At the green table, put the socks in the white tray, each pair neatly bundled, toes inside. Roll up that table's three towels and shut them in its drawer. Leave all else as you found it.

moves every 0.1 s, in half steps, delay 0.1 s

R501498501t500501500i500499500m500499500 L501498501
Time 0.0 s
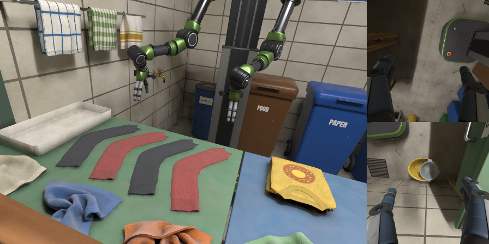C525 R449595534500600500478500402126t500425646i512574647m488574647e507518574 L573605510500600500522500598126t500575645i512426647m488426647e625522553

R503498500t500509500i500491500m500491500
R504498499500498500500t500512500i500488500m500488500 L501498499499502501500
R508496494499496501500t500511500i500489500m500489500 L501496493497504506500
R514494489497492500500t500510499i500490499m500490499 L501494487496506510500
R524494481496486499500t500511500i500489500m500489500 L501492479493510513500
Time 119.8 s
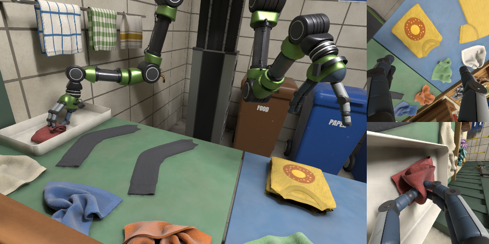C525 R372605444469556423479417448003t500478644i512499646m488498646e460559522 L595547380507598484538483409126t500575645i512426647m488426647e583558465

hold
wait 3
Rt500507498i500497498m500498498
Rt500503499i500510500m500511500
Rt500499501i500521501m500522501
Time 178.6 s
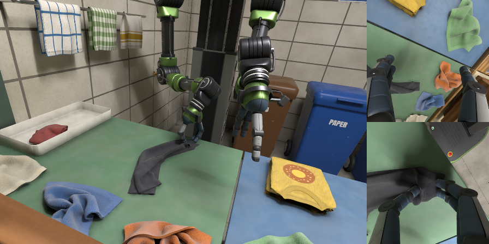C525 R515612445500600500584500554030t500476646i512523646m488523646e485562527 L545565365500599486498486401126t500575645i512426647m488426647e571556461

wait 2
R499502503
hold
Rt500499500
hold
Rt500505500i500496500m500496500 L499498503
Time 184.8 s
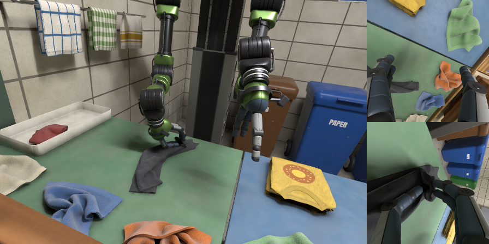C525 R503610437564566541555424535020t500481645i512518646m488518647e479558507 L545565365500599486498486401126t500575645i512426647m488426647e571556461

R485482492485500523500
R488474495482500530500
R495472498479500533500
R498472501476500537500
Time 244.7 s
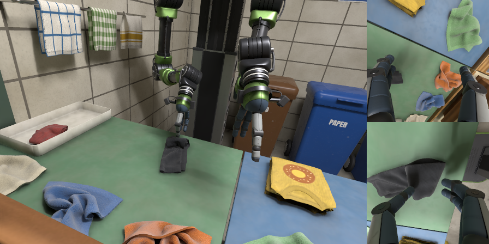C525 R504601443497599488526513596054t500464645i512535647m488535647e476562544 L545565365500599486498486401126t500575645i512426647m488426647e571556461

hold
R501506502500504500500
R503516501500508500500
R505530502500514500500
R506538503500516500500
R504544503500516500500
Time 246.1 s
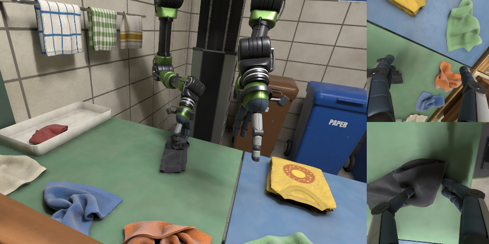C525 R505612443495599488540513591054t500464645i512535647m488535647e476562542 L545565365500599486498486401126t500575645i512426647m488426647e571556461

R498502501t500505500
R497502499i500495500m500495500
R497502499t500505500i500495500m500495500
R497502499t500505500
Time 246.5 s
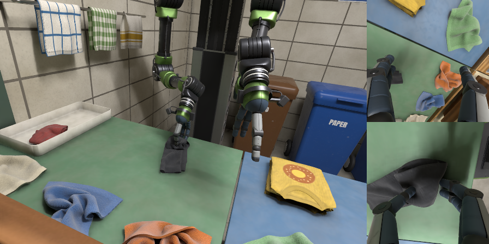C525 R505612442495599488540513591046t500467645i512530647m488530646e476562542 L545565365500599486498486401126t500575645i512426647m488426647e571556461

R497502499t500505500i500495500m500495500
Rt500505500i500495500m500495500
R497502499t500505500i500495500m500495500
Rt500505500i500495500m500495500
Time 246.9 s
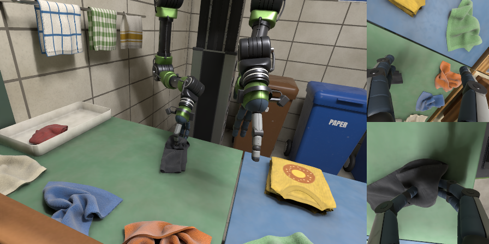C525 R505612442495599488540513591036t500471645i512525646m488524646e476562542 L545565365500599486498486401126t500575645i512426647m488426647e571556461

R497502499t500505500i500495500m500495500
R497502499t500505500i500495500m500495500
Rt500505500i500495500m500495500
R497502499t500505500i500495500m500495500
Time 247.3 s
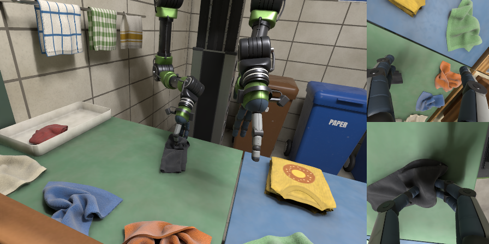C525 R504612441495599488540513591028t500475646i512520647m488519647e477562542 L545565365500599486498486401126t500575645i512426647m488426647e571556461

Rt500505500i500495500m500495500
Rt500503500i500495500m500495500
R499504503t500500499i500494500m500495500
Ri500494500m500495500
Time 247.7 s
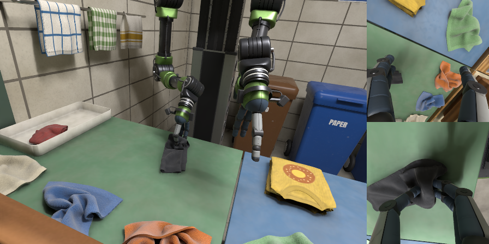C525 R504612441495599488540513591022t500476646i512515647m488514647e477562541 L545565365500599486498486401126t500575645i512426647m488426647e571556461

Ri500494500m500494500
Rt500500501i500493499m500494499
Rt500499500i500493499m500494499
Ri500493499m500494499
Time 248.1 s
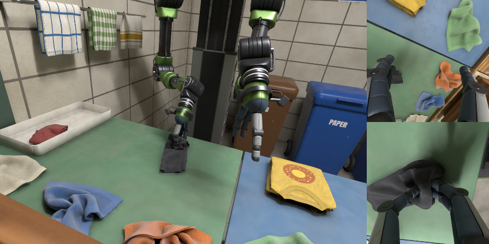C525 R504612441495599488540513591018t500474646i512510647m488509647e477562541 L545565365500599486498486401126t500575645i512426647m488426647e571556461

Ri500494500m500495500
Ri500494499m500495500
R498500501t500499500i500493499m500495500
R498496501504498498500i500496499
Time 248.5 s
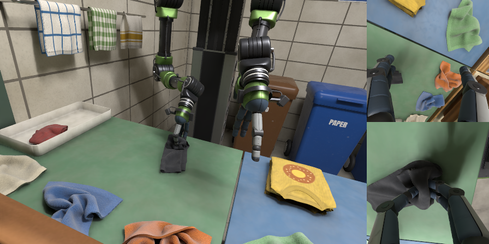C525 R504612441495599488540513591015t500473645i512505647m488505647e477562541 L545565365500599486498486401126t500575645i512426647m488426647e571556461

R498488496509498495500t500504499i500496498m500496498
R496474493519494493500t500510498i500494496m500494496
R495462487528490490500t500513497i500492496m500492496
R493458481536486486500
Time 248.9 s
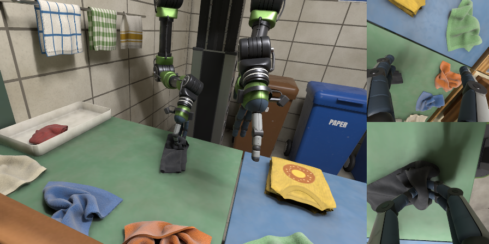C525 R504609440498600496538504593010t500475645i512502646m488502646e479562538 L545565365500599486498486401126t500575645i512426647m488426647e571556461

R493462474542486485500i500493497
R493470470544484484500i500492497
R494476467546484485500
R493484465547484487500t500509498
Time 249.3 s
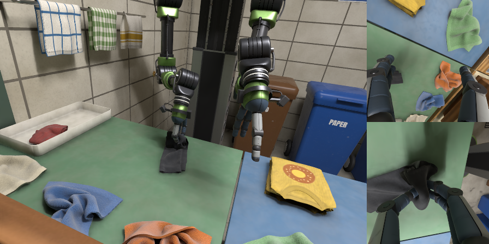C525 R503604436506598520529479593009t500476644i512502646m488503646e483562523 L545565365500599486498486401126t500575645i512426647m488426647e571556461

R492490463547484487500m500492496
R491496462548484489500
R491502462548484489500
R492508459548486489500i500491496
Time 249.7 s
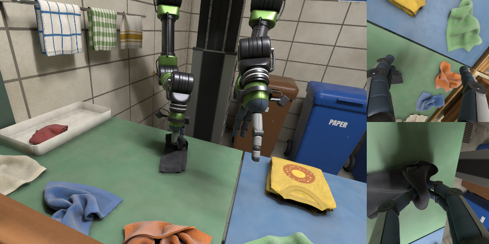C525 R502603430509588547519453586008t500477645i512502647m488503646e485557504 L545565365500599486498486401126t500575645i512426647m488426647e571556461

R493514461546486490500
R492518463541488492500
R493518470536490495500
R494514480525492496500
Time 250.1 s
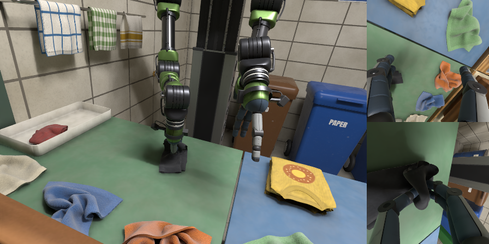C525 R501606424509573567510432573008t500477645i512502647m488503646e486548485 L545565365500599486498486401126t500575645i512426647m488426647e571556461

R497508490515496499500t500509498
hold
hold
hold
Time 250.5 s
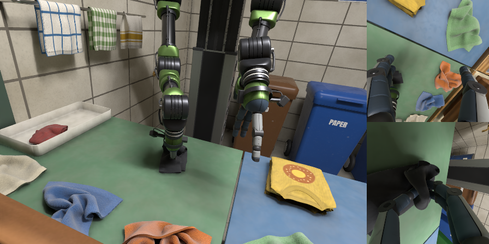C525 R500607423508568573508427568008t500477645i512502647m488503646e487545480 L545565365500599486498486401126t500575645i512426647m488426647e571556461

Rt500509497
Rm500491496
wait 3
Rt500508498i500493496m500493497
Rt500505500i500503499m500503499
Rt500502501i500514500m500513500
Rt500501501i500516500m500516500
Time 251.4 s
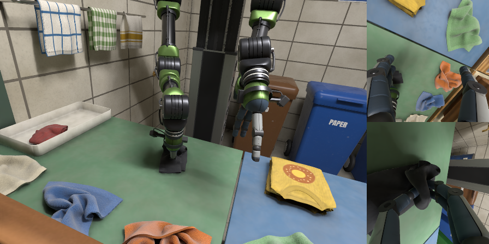C525 R500607423508569572509427568012t500479645i512508647m488508647e487545480 L545565365500599486498486401126t500575645i512426647m488426647e571556461

Ri500515499m500515499
hold
Ri500503500m500503500
hold
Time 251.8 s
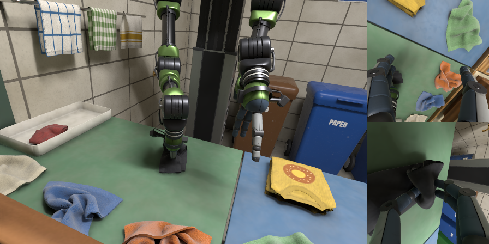C525 R500607423508568572509427568026t500479646i512521647m488522646e487545480 L545565365500599486498486401126t500575645i512426647m488426647e571556461

Rt500503499i500498500
Rt500508498i500495499m500495499
Rt500511497i500492498m500493498
Rt500507497i500494498
Rt500503499i500497499m500497499
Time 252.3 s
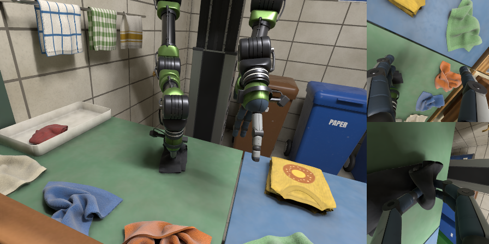C525 R500607423508568572509427568013t500486644i512516645m488517645e487545480 L545565365500599486498486401126t500575645i512426647m488426647e571556461

Rt500500501i500499500m500499500
Rt500499502i500500501m500500501
R499496494t500499501i500501501m500501501
R497490486497500499500
R497480477491500500500i500499500
R496472475485500501500
R497464477477500503500i500499500
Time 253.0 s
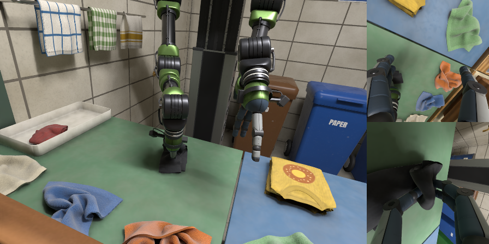C525 R500605420508570571508429570016t500484645i512517646m488517646e487544479 L545565365500599486498486401126t500575645i512426647m488426647e571556461

R497458486468502503500
R497458495464504505500t500500501
R498462501464506505500
R499472503472504503500
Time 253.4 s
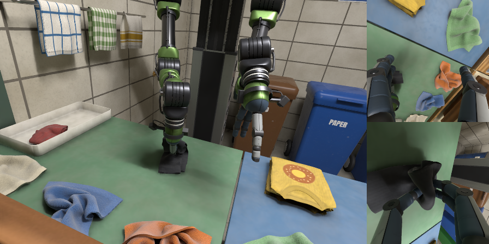C525 R500599417507581558511442581016t500484645i512517646m488517646e486549486 L545565365500599486498486401126t500575645i512426647m488426647e571556461

R500484504483502502500
Rt500501499m500499500
R499498503
hold
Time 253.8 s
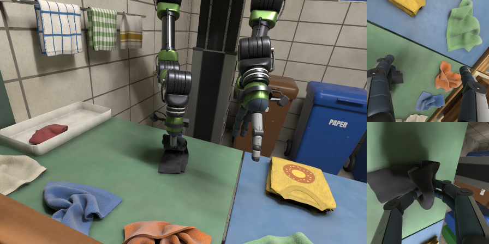C525 R500597417507587549513450586016t500484646i512516646m488517646e486551490 L545565365500599486498486401126t500575645i512426647m488426647e571556461

hold
R500496504496502500500
R501494511488502502500t500498500i500502500m500502500
R502492521475504504500t500489501i500510501m500510501
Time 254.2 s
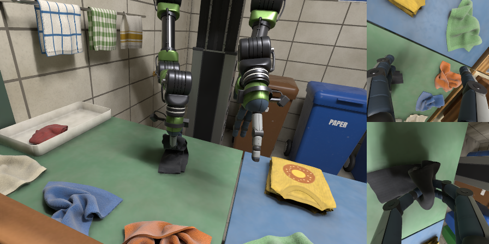C525 R500597417507587548513451586016t500484645i512517646m488517646e486552491 L545565365500599486498486401126t500575645i512426647m488426647e571556461

R504490529465504507500t500481500i500517500m500517500
R505490536456504507500t500482500i500517500m500516500
R507492539453504509500
R505500540451504510500
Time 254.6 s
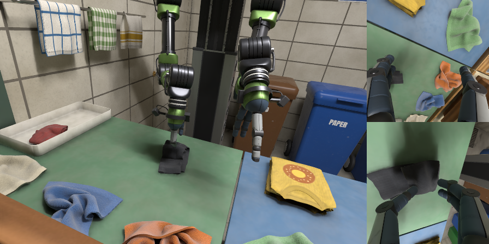C525 R500596421505595530517469594049t500466646i512532647m488532647e486558506 L545565365500599486498486401126t500575645i512426647m488426647e571556461

R506506537451504510500
R505514536453504509500m500501500
R505518536454502508500
R504516529463500506500
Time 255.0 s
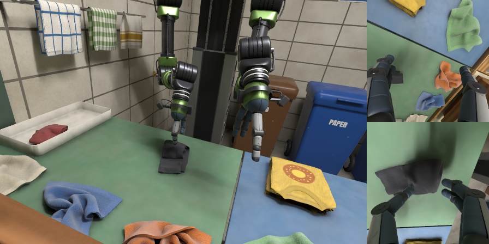C525 R501597426500600504520497598055t500463646i512536647m488535647e483562525 L545565365500599486498486401126t500575645i512426647m488426647e571556461

R502512521471500506500
R502508512
hold
hold
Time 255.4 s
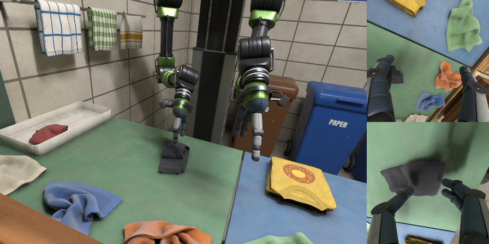C525 R502599429497599488520512597055t500463646i512536647m488535647e480562533 L545565365500599486498486401126t500575645i512426647m488426647e571556461

hold
hold
R503506505497502499500
R504516507497506499500
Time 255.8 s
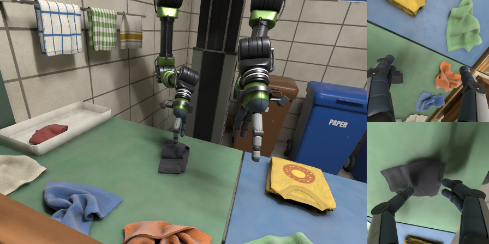C525 R502600429497599488520512597055t500463646i512536647m488535647e480562534 L545565365500599486498486401126t500575645i512426647m488426647e571556461

R505532509497510499500
R504542512498512501500
R503548510498510501500
R504550507498508501500
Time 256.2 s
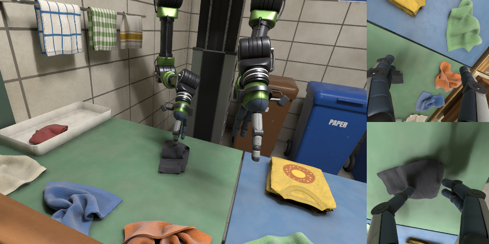C525 R502605430496599487525514596055t500463646i512536647m488535647e480562535 L545565365500599486498486401126t500575645i512426647m488426647e571556461

R503544505498506501500
R502534504
R500520504
R499510503
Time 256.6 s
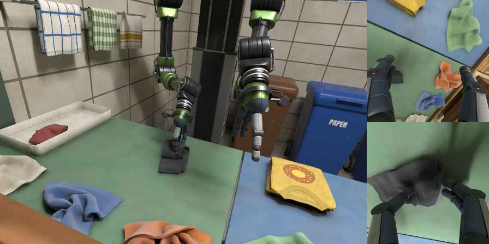C525 R503611430496599486528515595056t500463646i512536647m488535647e480562536 L545565365500599486498486401126t500575645i512426647m488426647e571556461

hold
hold
hold
R498502501t500505500i500495500m500495500
R497502499
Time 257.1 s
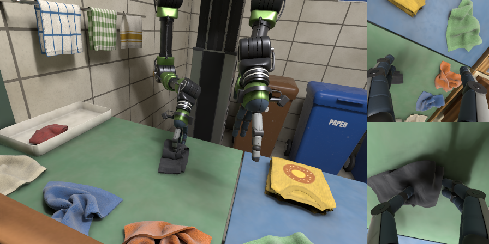C525 R503612430496599486528515595056t500463645i512536647m488535647e480562536 L545565365500599486498486401126t500575645i512426647m488426647e571556461

R499502498t500505500i500495500m500495500
R499502498t500505500i500495500m500495500
R499502498t500505500i500495500m500495500
R497502499t500505500i500495500m500495500
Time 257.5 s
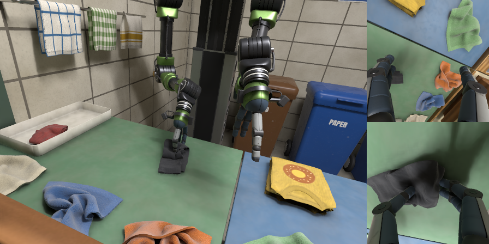C525 R503612430495599485528515595046t500467645i512530647m488529647e480562535 L545565365500599486498486401126t500575645i512426647m488426647e571556461

R497502499t500505500i500495500m500495500
R497502499t500505500i500495500m500495500
R497502499t500505500i500495500m500495500
R497502499t500505500i500494500m500495500
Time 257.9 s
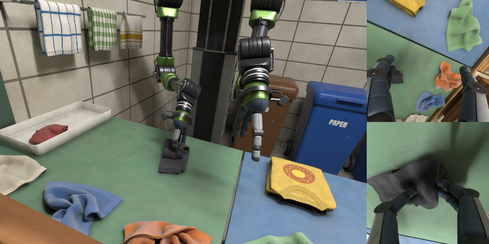C525 R502612429495599485528515595037t500470646i512524647m488524647e480562535 L545565365500599486498486401126t500575645i512426647m488426647e571556461

R497502499t500505500i500494500m500495500
R497502499t500505500i500494500m500495500
R497504499t500506500i500494500m500495500
Rt500506500i500494500m500495500
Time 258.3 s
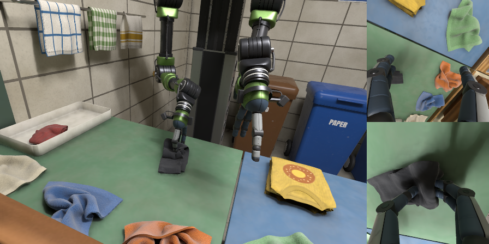C525 R502612428495599485528515595029t500473646i512519647m488519647e480562534 L545565365500599486498486401126t500575645i512426647m488426647e571556461

R498504501t500501500i500494500m500495500
R499504503i500493500m500494500
Ri500493499
Ri500493499m500494499
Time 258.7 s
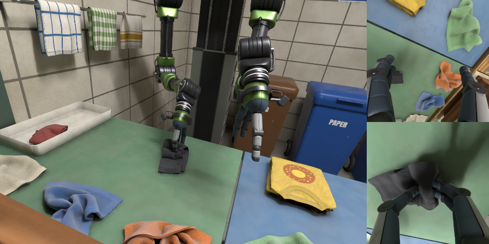C525 R502612428495599485528515595023t500473646i512513648m488514647e480562534 L545565365500599486498486401126t500575645i512426647m488426647e571556461

Ri500493499m500494499
Ri500494500m500494500
Ri500494500m500495500
Ri500494500m500495500
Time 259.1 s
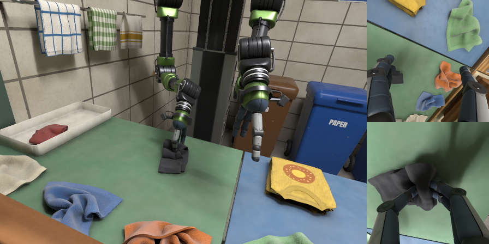C525 R502612428495599485528515595018t500473646i512507647m488509647e480562534 L545565365500599486498486401126t500575645i512426647m488426647e571556461

Ri500493499m500494500
Rm500494500
R499502503t500503499i500496498m500497499
R498500501t500508498i500493497m500495497
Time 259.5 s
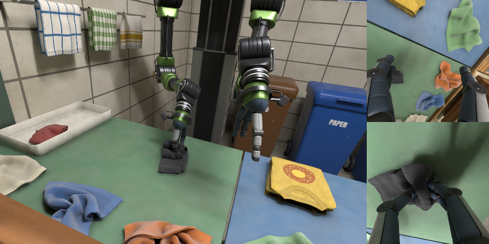C525 R502612428495599485528515595014t500473646i512503648m488504648e480562534 L545565365500599486498486401126t500575645i512426647m488426647e571556461

R498494496504500498500t500512496i500491495m500492495
R497486495506500499500t500513496i500490495
R494476489508500498500m500493497
R494464485508500498500
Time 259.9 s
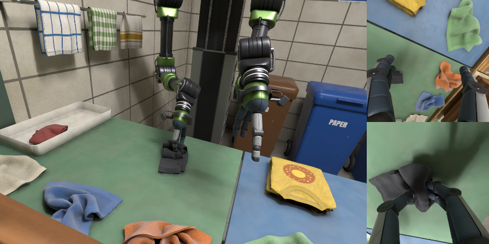C525 R502610427496599487528513595008t500476644i512501646m488502646e481562532 L545565365500599486498486401126t500575645i512426647m488426647e571556461

R492448480508502498500
R490434476508502498500
R486420473507506496500
R482410473507510496500
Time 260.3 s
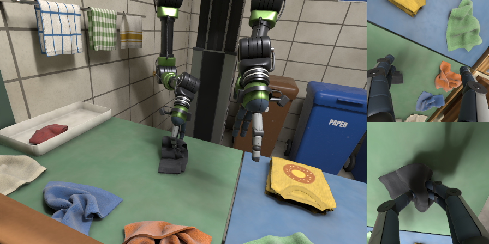C525 R500602424497600492529509595008t500476644i512500646m488502646e483562526 L545565365500599486498486401126t500575645i512426647m488426647e571556461

R477394473503518496500
R473382474498526496500
R468374478494534497500
R465376484492538497500
